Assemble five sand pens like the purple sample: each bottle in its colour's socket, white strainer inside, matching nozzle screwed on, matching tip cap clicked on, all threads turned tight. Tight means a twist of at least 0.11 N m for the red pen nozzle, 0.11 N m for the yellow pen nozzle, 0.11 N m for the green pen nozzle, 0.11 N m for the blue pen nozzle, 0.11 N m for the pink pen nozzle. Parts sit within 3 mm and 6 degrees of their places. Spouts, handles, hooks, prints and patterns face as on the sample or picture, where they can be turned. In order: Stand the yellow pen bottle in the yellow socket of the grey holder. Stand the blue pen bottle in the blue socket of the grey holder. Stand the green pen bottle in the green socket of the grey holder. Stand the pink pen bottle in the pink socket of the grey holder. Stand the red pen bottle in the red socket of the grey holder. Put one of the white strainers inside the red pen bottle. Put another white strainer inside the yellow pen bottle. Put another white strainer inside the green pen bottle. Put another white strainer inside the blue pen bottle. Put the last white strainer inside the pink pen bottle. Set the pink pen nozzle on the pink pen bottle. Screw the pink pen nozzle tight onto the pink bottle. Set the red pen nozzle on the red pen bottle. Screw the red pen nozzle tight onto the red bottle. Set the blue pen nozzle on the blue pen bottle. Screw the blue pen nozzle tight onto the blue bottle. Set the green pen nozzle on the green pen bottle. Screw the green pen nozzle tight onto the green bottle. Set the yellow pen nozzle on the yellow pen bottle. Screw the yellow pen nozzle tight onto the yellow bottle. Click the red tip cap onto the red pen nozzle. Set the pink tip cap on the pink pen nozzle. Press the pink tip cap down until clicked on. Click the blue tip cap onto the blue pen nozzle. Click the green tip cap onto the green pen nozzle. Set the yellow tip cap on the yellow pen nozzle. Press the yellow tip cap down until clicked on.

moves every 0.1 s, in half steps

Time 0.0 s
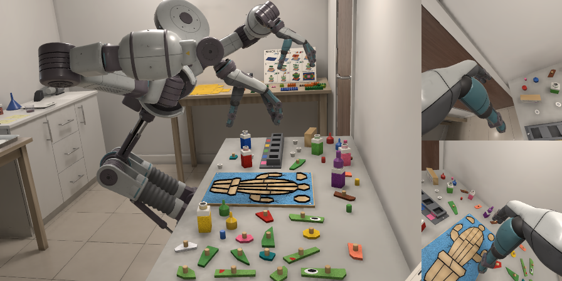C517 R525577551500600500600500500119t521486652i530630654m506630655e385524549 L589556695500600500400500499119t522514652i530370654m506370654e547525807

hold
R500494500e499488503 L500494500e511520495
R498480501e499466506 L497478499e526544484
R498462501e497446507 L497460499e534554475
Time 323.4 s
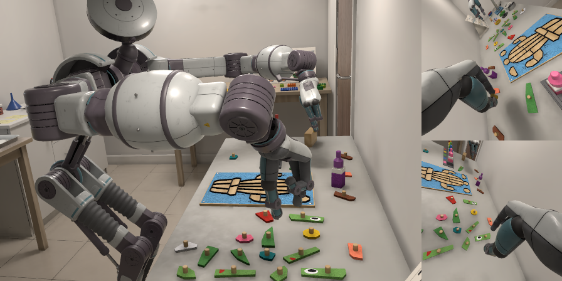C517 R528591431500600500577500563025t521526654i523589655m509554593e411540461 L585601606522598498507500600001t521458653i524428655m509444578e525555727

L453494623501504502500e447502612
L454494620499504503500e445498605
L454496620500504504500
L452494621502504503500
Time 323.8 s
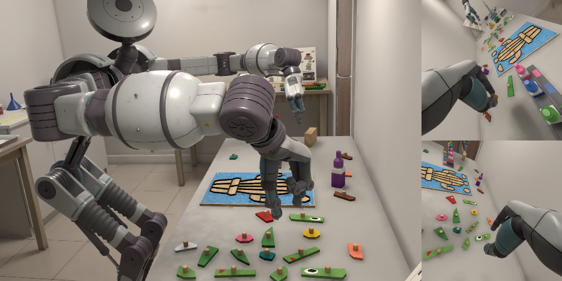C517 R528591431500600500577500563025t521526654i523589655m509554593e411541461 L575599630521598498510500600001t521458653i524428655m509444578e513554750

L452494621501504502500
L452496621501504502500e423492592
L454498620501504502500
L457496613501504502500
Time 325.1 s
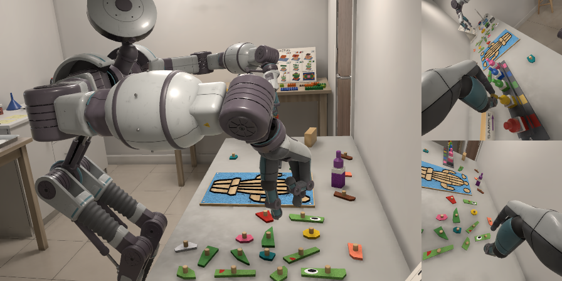C517 R528591431500600500577500563025t521526654i523589655m509554593e411541461 L560600668521598498513500599001t521458653i524428655m509444578e484554780

hold
L502504499
L501510497499500503500
L499512498
L500512500498500501500
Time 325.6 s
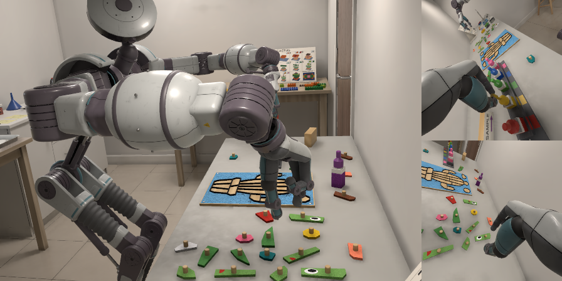C517 R528591431500600500577500563025t521526654i523589655m509554593e411541461 L560601667519598497513500599001t521458653i524428655m509444578e485555779

L501510502
L500510500
L500510500e500496500
L500512500
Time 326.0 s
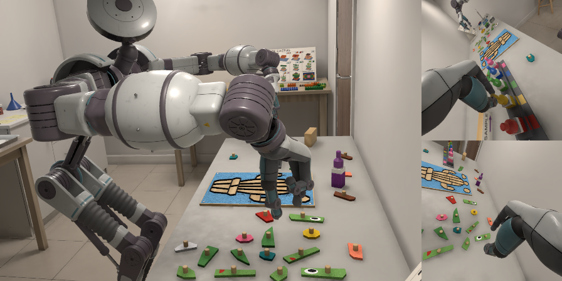C517 R528591431500600500577500563025t521526654i523589655m509554593e411541461 L560603667519598497513501599001t521458653i524428655m509444578e484555779

L502510499
L500510500
L500508500
hold
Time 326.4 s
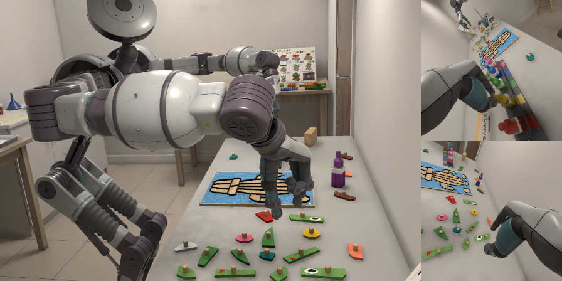C517 R528591431500600500577500563025t521526654i523589655m509554593e411541461 L560606667520598497513501599001t521458653i524428655m509444578e484555779

L500502500
hold
hold
Lt503481494i503518494m500501501
L500504500t504472489i505527488
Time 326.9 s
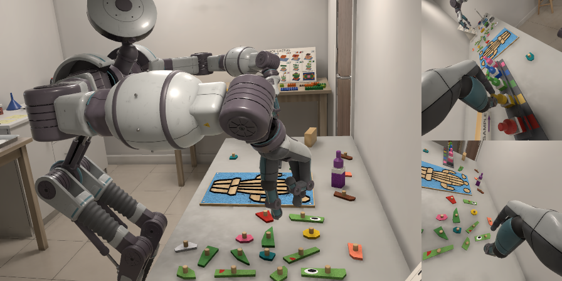C517 R528591431500600500577500563025t521526654i523589655m509554593e411541461 L560606667520598497513501599000t521457653i524429655m509444579e484555779

L500506500t504472489i505528488
L500510500t505471488i505529487
L500510500
L500510500
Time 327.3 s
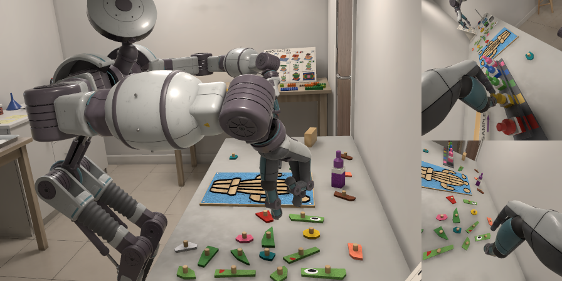C517 R528591431500600500577500563025t521526654i523589655m509554593e411541461 L560607667520598497513501599000t520456652i526429655m509445579e484556779

L500512500
L500516500
L500518500
L501522502t508473489m500499499
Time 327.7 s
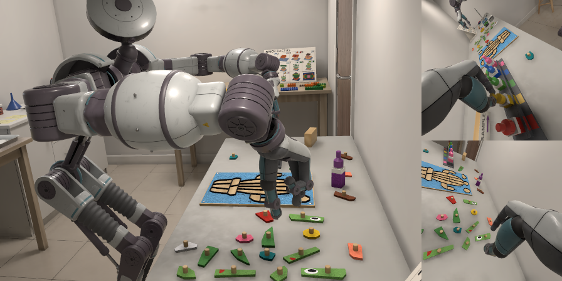C517 R528591431500600500577500563025t521526654i523589655m509554593e411541461 L560608667520598496513501599000t519455652i526429655m509445579e484556780

L501524502
L502524499
L502512499
L500510500
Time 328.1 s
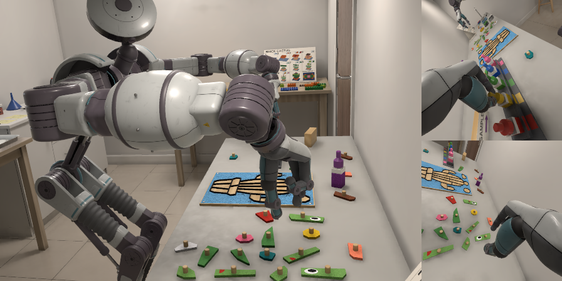C517 R528591431500600500577500563025t521526654i523589655m509554593e411541461 L560610667520598496513501599000t520456652i526429655m509444578e484557779

Lt509472489
L500504500
L500500500
L500496500
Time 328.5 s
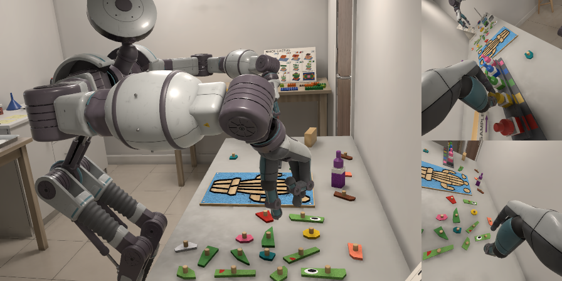C517 R528591431500600500577500563025t521526654i523589655m509554593e411541461 L560610667520598497513501599000t521456652i526429655m509444578e484557780

L500492500
L500492500
hold
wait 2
L500500500500502500500t505482494i502518493
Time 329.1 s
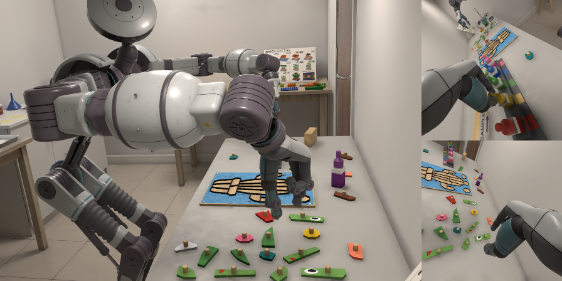C517 R528591431500600500577500563025t521526654i523589655m509554593e411541461 L560608667520598497513501599000t522456652i526429655m509444578e484556779

L500500500500504500500t501497499i500503499
Lt500501500i500499500
hold
Lt500501500
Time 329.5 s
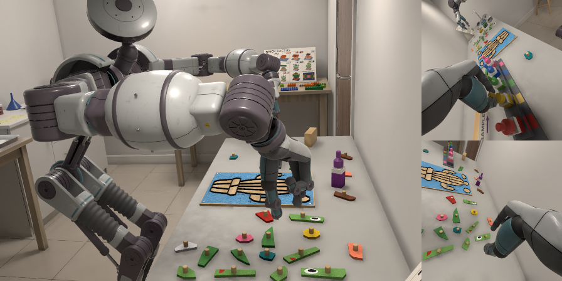C517 R528591431500600500577500563025t521526654i523589655m509554593e411541461 L560608667520598496515501599003t521458653i525427655m509444578e484556779

L500496500i500500499
L500482500500498504500t501503500i500497500
L501466502501496509500t501505500i499493500m500501506
L505460509503498517500t500505500i498494500m500502509e519484486
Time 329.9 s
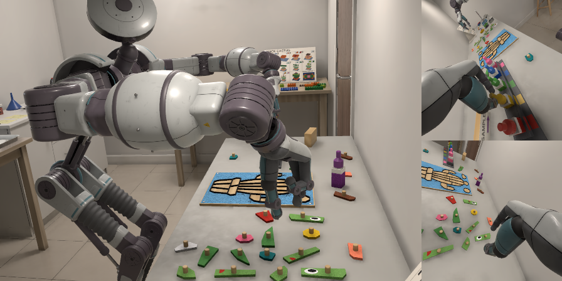C517 R528591431500600500577500563025t521526654i523589655m509554593e411541461 L560605668517599497514501599007t522461653i525424655m509444579e485556779

L509468515505498523500t499502501i498497500m500502509e523484484
L512486523505500523500m500500503
L510504527505500520500m500500503
L507506519503500512500m500500503
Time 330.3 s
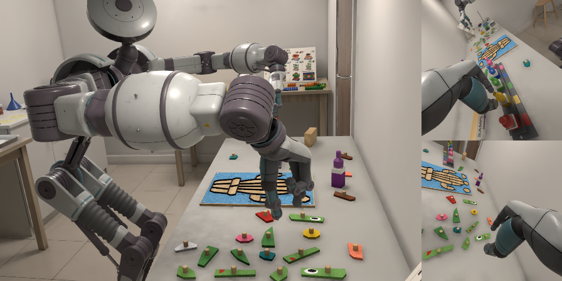C517 R528591431500600500577500563025t521526654i523589655m509554593e411541461 L561602672502600500513500599010t521463654i523420655m509446587e489554776

Lm500500503
Lm500500503
Lm500500503
L500500500
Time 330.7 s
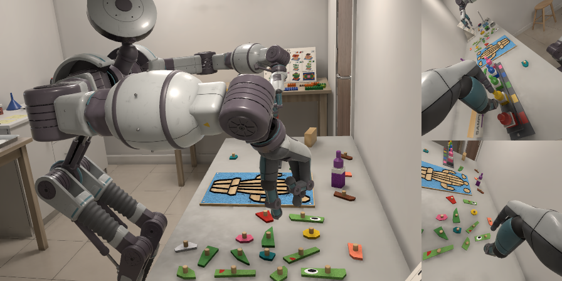C517 R528591431500600500577500563025t521526654i523589655m509554593e411541461 L561602673500600500513500599010t521463654i523421655m509446591e489554776

L500504500
L501510502
L500514500
L500516500
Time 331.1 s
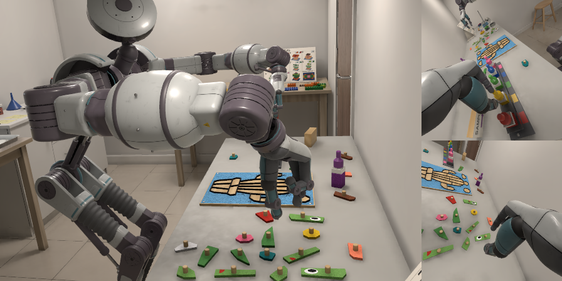C517 R528591431500600500577500563025t521526654i523589655m509554593e411541461 L561603673500600500513500599009t521463654i523421655m509446593e489555776

L500520500
L501526502
L502530503
L502532503i499498501
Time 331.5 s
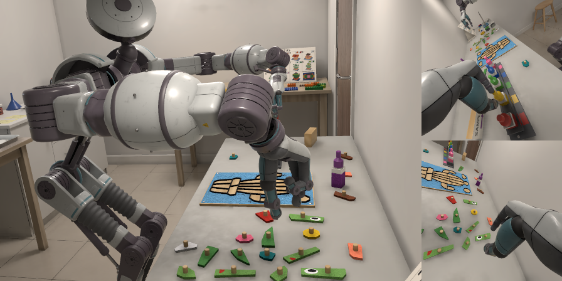C517 R528591431500600500577500563025t521526654i523589655m509554593e411541461 L561603672500600499513501599009t521463654i524423654m509446593e489555776

L502534503i499497501
Li499496501
hold
Li499495502
L501532506i499494502
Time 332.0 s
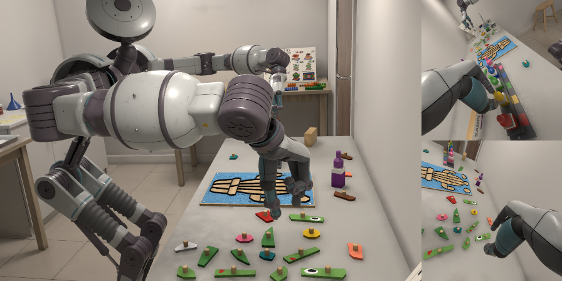C517 R528591431500600500577500563025t521526654i523589655m509554593e411541461 L561603672500600498513502599008t521463654i524423654m509446593e489555776

L503502501501500502500t500502499i498492502
L500492500504500500500t500505500i498487502
L493482493506500499500t501508500i498484501
L472474477506502499500t501510500i499491499
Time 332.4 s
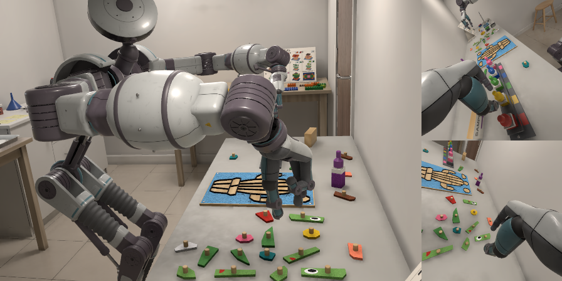C517 R529591432500600500577500563025t521526654i523589655m509554593e412541461 L560601671500600500513500599021t521469653i522409656m509446593e489555776

L451474455502506499500t500510500
L436480434500512500500e514490489
L426484421500518500500
L421486417500520500500
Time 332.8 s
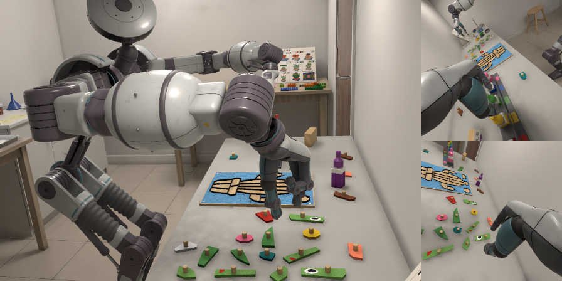C517 R528591431500600500577500563025t521526654i523589655m509554593e411541461 L547597658501600500522500598030t521477653i522407655m509446593e492553774

L417488415500522500500
L416488413499522503500e540502461
L416488413499524503500e544496457
L417490415498524501500e544494454
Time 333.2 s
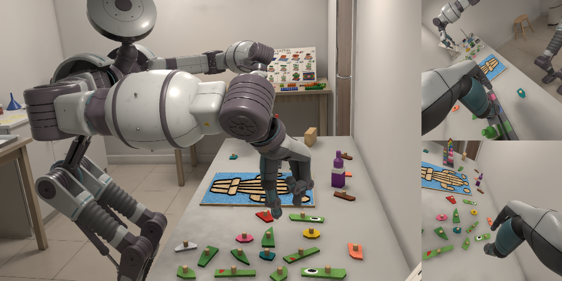C517 R528591431500600500577500563025t521526654i523589655m509554593e411540461 L530595641500600500537499593031t521477653i522407655m509446593e499553766

L417492415500522500500
L419490414500522500500
L419488414498522501500
L422490419498520501500e550496432
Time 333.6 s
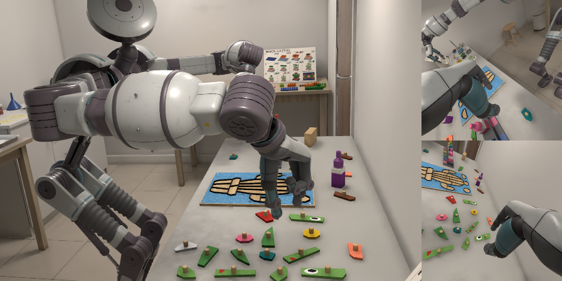C517 R528591431500600500577500563025t521526654i523589655m509554593e411541461 L514592623501600500551499586031t521477653i522407655m509446593e510553754

L430492428499514503500e543492436
L447494444499508503500e532492450
L461496460
L479500480
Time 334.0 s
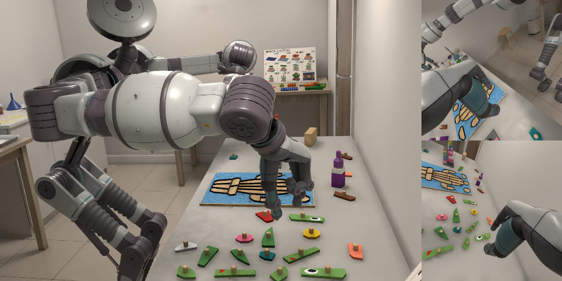C517 R528592431500600500577500563025t521526654i523589655m509554593e411541461 L504591612500600501555500583031t521477653i522407655m509446593e517552743

hold
hold
hold
hold
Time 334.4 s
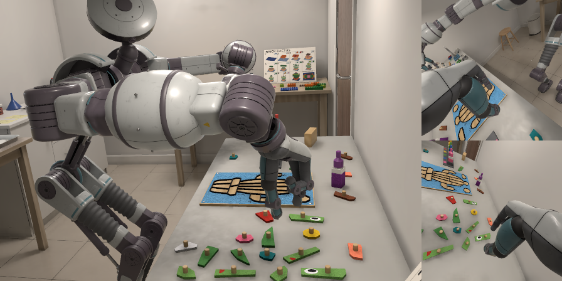C517 R528591431500600500577500563025t521526654i523589655m509554593e411541461 L504591612500600500555500583031t521477653i522407655m509446593e517552743

hold
hold
hold
hold
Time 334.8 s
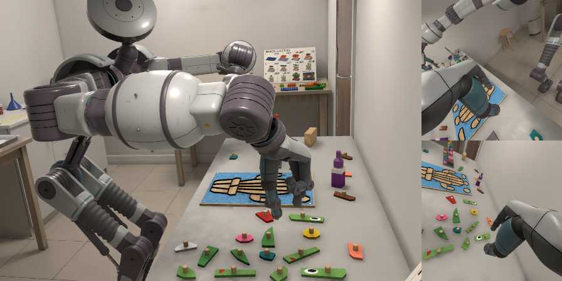C517 R528591431500600500577500563025t521526654i523589655m509554593e411541461 L504591612500600500555500583031t521477653i522407655m509446593e517552743

hold
hold
hold
hold
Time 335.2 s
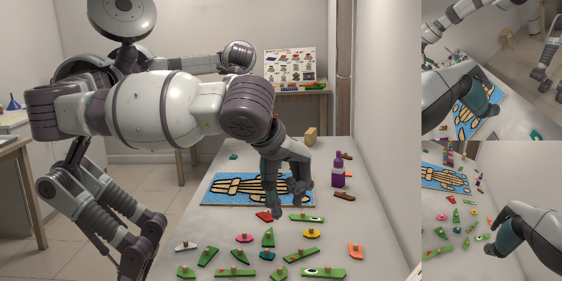C517 R528591431500600500577500563025t521526654i523589655m509554593e411541461 L504591612500600500555500583031t521477653i522407655m509446593e517552743

done
